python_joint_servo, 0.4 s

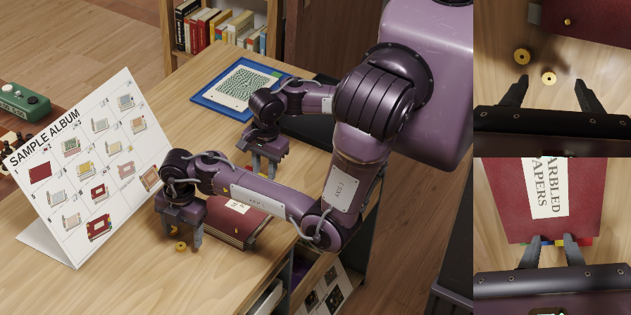R joints 7 -2 -19 83 -42 -89 -28, 431 -46 59, 0 0 -100, 100 -1 0, 34. L joints 6 -1 -3 82 23 -87 76, 477 229 46, 0 0 -100, -99 -10 0, 72. Torso joints 927. Base. Camera -226 1040 1204, 43 -63 -65, -83 -56 0
right.servo_j([0.116, -0.035, -0.339, 1.444, -0.737, -1.560, -0.488])
right.gripper.move(0.034)
left.servo_j([0.096, -0.022, -0.047, 1.436, 0.395, -1.522, 1.330])
left.gripper.move(0.072)
torso.move(0.927)
base.move(0.000, 0.000, 0.000)

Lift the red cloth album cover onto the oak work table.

right.servo_j([0.083, -0.022, -0.258, 1.483, -0.778, -1.569, -0.530])
right.gripper.move(0.096)
left.servo_j([-0.019, 0.003, -0.167, 1.597, 0.419, -1.571, 1.338])
left.gripper.move(0.110)
